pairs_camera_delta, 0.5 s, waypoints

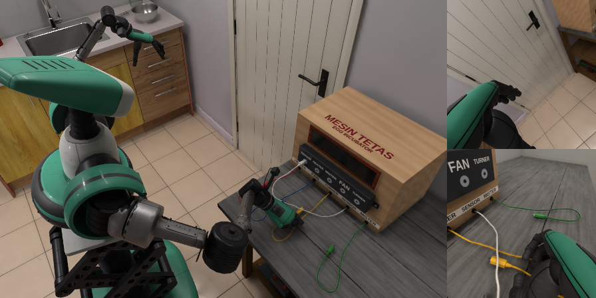R 251 245 1213, 43 35 83, 66 50 -56, 13, tips 18 27 107, 17 67 108, 6 44 74, -10 40 66, -21 39 60. L -302 -360 1346, 5 72 69, -90 33 -28, 96, tips 15 12 123, 21 -106 124, 4 -106 125, -13 -107 122, -28 -104 102. Base. Camera 1043, -5 -72 -69

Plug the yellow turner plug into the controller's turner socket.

R: position x=+2 y=+4 z=+7 grip=+1 thumb thumb_x=+0 thumb_y=-1 thumb_z=+0 index index_x=+0 index_y=+0 index_z=+0 middle middle_x=+0 middle_y=+0 middle_z=+0 ring ring_x=+0 ring_y=+0 ring_z=-1 little little_x=+0 little_y=+0 little_z=+0 | L: position x=+0 y=+0 z=+1 | base forward=+0 left=+0 turn_left=+0.0
